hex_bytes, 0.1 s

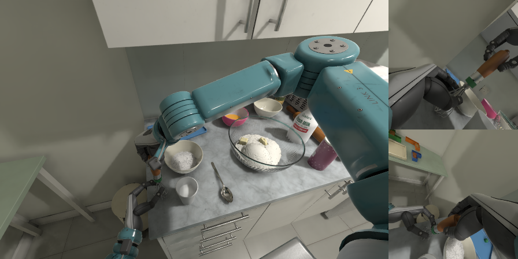R -118 362 273, 0 100 -2, -83 1 56, 21, tips 15 27 125, 21 63 126, 4 62 125. L -124 485 265, 71 -3 70, 71 2 -71, 17, tips 15 -29 124, 22 -60 125, 4 -63 125. Base. Head -22 41. Camera 558, 0 66 76, 100 0 0

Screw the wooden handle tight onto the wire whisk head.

7F98048057FC801A7AEF0800800800800800800800800800800800800800800800FA0800800800800800800800800800800800800800800
